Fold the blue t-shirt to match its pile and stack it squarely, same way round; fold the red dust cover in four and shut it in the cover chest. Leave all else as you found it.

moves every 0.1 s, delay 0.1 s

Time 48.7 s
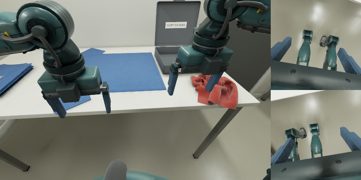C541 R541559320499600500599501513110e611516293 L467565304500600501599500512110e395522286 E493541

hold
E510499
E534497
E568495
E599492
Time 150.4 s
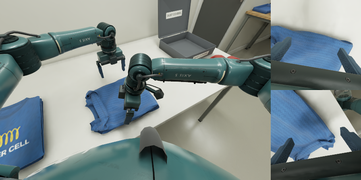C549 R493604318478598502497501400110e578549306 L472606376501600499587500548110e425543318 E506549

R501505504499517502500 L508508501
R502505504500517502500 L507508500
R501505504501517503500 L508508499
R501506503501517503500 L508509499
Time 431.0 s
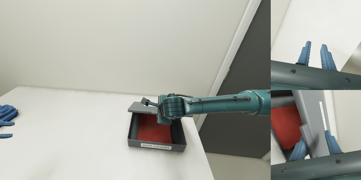C534 R530603357501573569510431572042e602548308 L405576311531574559517557420024e370565212 E489534

R499513490503501499500
R499513491503501498500
R499513491503502498500
R498514491503501498500
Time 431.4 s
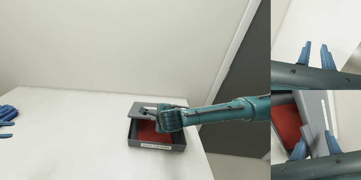C534 R529608353504570572510428569042e601551309 L405576311531574559517557420024e370565212 E489534

R498514492503501499500
R499514491503502499500
R499514492503502498500e491509504
R499514492503501498500e490508504
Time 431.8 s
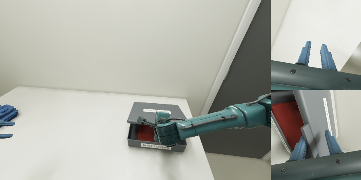C534 R529614349507566575510425565042e597556310 L405576311531574559517557420024e370565212 E489534

R499515492504501499500
R499514493504501499500
R499514493504501499500
R499514494504501499500
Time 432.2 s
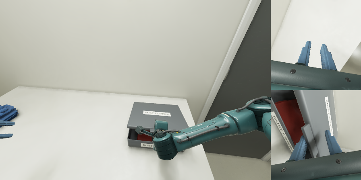C534 R528621346509561579509421560042e594561311 L405576311531574559517557420024e370565212 E489534

R499513494504500499500
R499511495504500499500
R499509496
R499507497502500500500
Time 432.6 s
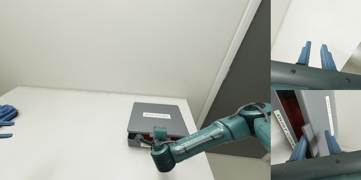C534 R528626344511556582508417556042e591566311 L405576311531574559517557420024e370565212 E489534

R500505498502500500500
R500504498
hold
hold
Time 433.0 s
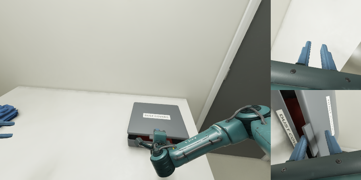C534 R528628343511555583508416554042e589569311 L405576311531574559517557420024e370565212 E489534

R500500500
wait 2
R500502499
R500503498
R500504498500500499500
R500504498
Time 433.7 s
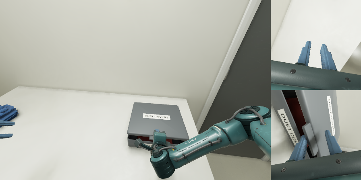C534 R528629343511555583508416554042e589569310 L405576311531574559517557420024e370565212 E489534

R500504498
R500504499
R500504499
R500504499
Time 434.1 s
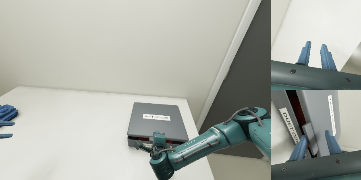C534 R528631342511554583507416554042e588570310 L405576311531574559517557420024e370565212 E489534

R500505499
R500505499e496501501
R500504499
R499504499
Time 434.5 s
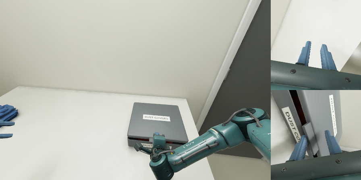C534 R528633342511554583507416554042e588571310 L405576311531574559517557420024e370565212 E489534

R499504499
R500504500
R500504500
R500505500
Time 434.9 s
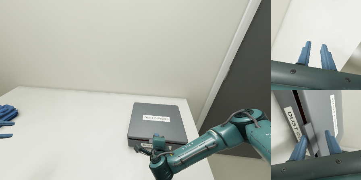C534 R528636341511554583507416554042e587572310 L405576311531574559517557420024e370565212 E489534

R500505500
R500504500
R500504500
R500505500
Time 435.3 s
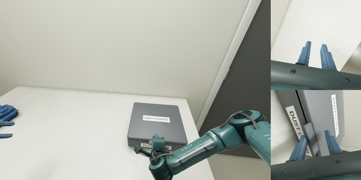C534 R528637341511554583507416554042e587573310 L405576311531574559517557420024e370565212 E489534

R500505501
R500504501
R500504499
R500505499
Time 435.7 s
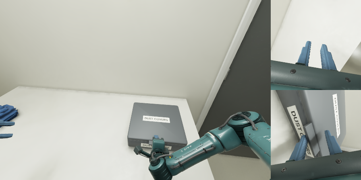C534 R528639342511554583507416554042e586574310 L405576311531574559517557420024e370565212 E489534

R500505500
R500505500
R500505499
R500504499
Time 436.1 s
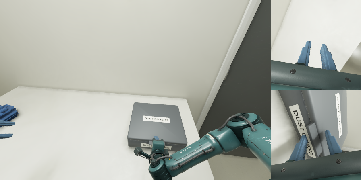C534 R528642342511554583507416554042e586575309 L405576311531574559517557420024e370565212 E489534

R500502500
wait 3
R500501500
R500502500
R500503500
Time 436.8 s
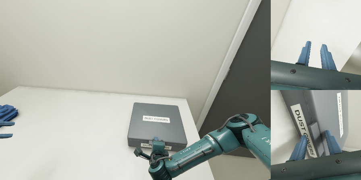C534 R528642341511554583507416554042e585576309 L405576311531574559517557420024e370565212 E489534

R500503501
R500503501
R500500500
hold
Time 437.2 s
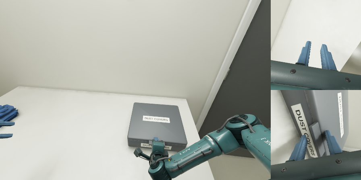C534 R528643342511554584507416553043e585577309 L405576311531574559517557420024e370565212 E489534

hold
hold
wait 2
R500499500
R500498499
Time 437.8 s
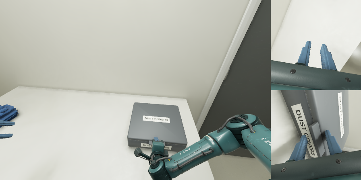C534 R528643341511554583507416554042e585577309 L405576311531574559517557420024e370565212 E489534

R500497498
R500496497
R499495495
R499495492499500500500
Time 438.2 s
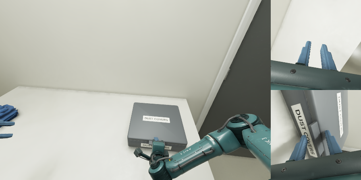C534 R528642341511554583507416554042e586576309 L405576311531574559517557420024e370565212 E489534

R498496489
R498496486498500500500
R498495485498500501500
R498495485498501501500
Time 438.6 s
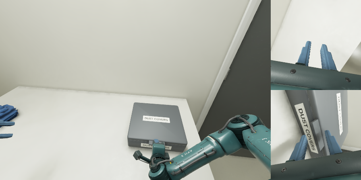C534 R527640336511556582507417556042e586577309 L405576311531574559517557420024e370565212 E489534

R498495485498501500500
R498495486497500500500
R497494488494500501500
R497493489492500501500e501493503
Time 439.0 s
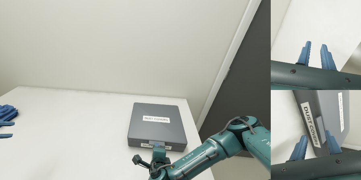C534 R526638329511559580508419559042e586578308 L405576311531574559517557420024e370565212 E489534

R496492489491500501500
R495491489491500501500
R494491490491500501500
R493490491491500501500
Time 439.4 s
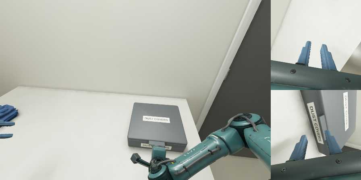C534 R524634324510569571509428569042e586575309 L405576311531574559517557420024e370565212 E489534

R492490491491500501500
R492489491491500501500
R491488491491500501500
R490488491491500502500
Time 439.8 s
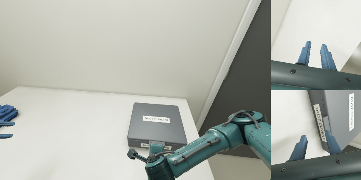C534 R521630320509579561511438578042e586573310 L405576311531574559517557420024e370565212 E489534

R489488492491500502500
R489487492491500501500
R489486493491500501500
R488485493491500501500
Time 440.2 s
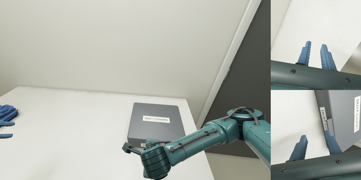C534 R515623316507588548512452587042e583571313 L405576311531574559517557420024e370565212 E489534

R488486494491500501500
R488487495492500501500
R490488496493500501500
R491490497494500501500
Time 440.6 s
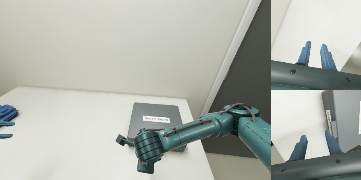C534 R511618313505593537513462592042e580570314 L405576311531574559517557420024e370565212 E489534

R494493498496500501500
R496495499498500500500
R498498500499500500500
hold
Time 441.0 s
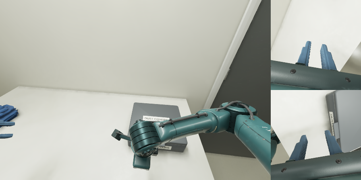C534 R508614312504595531513468594042e577569315 L405576311531574559517557420024e370565212 E489534

R500500500
hold
hold
hold
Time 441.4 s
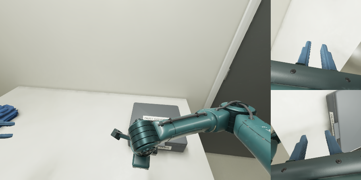C534 R508614312504595531513469594042e577569315 L405576311531574559517557420024e370565212 E489534

hold
hold
hold
hold
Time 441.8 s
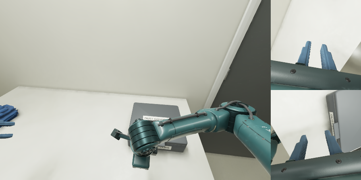C534 R508614312504595531513469594042e577569315 L405576311531574559517557420024e370565212 E489534

done
